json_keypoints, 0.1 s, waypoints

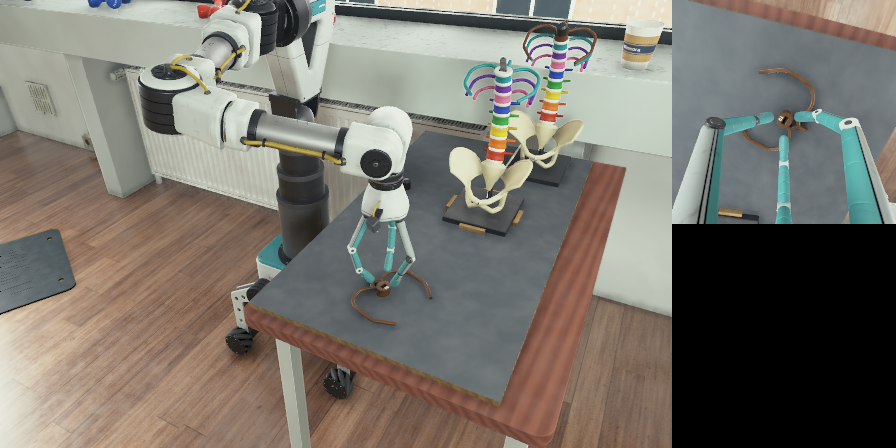R 487 -445 800, 0 0 -100, -95 32 0, 37, tips 0 -25 200, 22 13 200, -21 12 199. Base. Camera 825 -1169 1451, -43 71 -55, 87 50 -4
{"arm": {"points": [487.9, -444.9, 919.8, 514.4, -453.9, 799.7, 460.6, -435.4, 799.9], "thumb": [0.0, -24.7, 199.8], "index": [21.9, 12.5, 199.6], "middle": [-21.5, 12.2, 199.2]}, "base": [0.0, 0.0, 0.000]}

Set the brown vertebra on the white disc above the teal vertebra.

{"arm": {"points": [487.9, -444.2, 920.0, 514.4, -453.0, 799.9, 460.8, -434.6, 800.1], "index": [21.9, 12.0, 199.5], "middle": [-21.4, 12.8, 200.1]}, "base": [-0.2, 0.2, 0.000]}
